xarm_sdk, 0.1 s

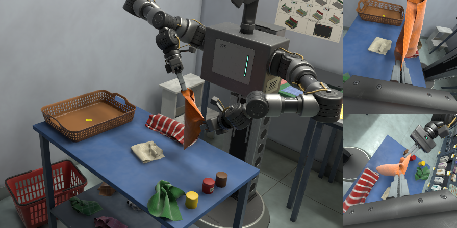R 469 1 311, 5 57 -82, 68 58 45, 2. L 491 140 196, -14 -79 -60, -98 18 -1, 2. Base. Camera 1591 918 947, -67 -58 -47, -68 73 7
right.set_servo_cartesian([468.9, 1.0, 311.1, 151.4, -21.1, 141.5])
right.set_gripper_position(19)
left.set_servo_cartesian([491.0, 140.1, 195.9, -179.5, -52.9, -100.9])
left.set_gripper_position(15)
base.move(0.0, 0.0, 0.0)

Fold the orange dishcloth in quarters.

right.set_servo_cartesian([469.1, -5.8, 295.5, 151.7, -27.0, 135.9])
right.set_gripper_position(0)
left.set_servo_cartesian([487.2, 148.2, 215.5, -179.8, -47.9, -98.1])
left.set_gripper_position(0)
